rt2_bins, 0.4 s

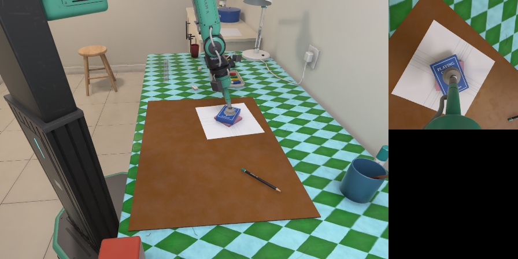R 388 -371 25, 19 -22 -96, -8 -97 21, 40. Camera -287 -741 514, 62 51 -59, 63 -77 0

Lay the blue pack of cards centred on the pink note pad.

0 126 131 137 128 128 128 0
